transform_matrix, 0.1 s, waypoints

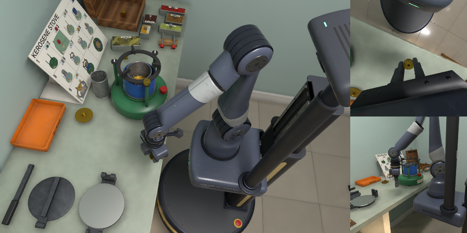R 318 133 100, 0 1 -100, -65 76 1, 26. Base. Camera 266 554 1035, 0 -54 -84, -99 -13 9
matrix: -0.757 -0.653 0.003 0.318 -0.653 0.757 0.012 0.133 -0.010 0.007 -1.000 0.100; gripper: 0.026
base: 0.000 0.000 0.000

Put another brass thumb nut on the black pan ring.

matrix: -0.565 -0.825 0.002 0.319 -0.825 0.565 0.005 0.125 -0.005 0.002 -1.000 0.201; gripper: 0.022
base: 0.000 -0.001 0.000
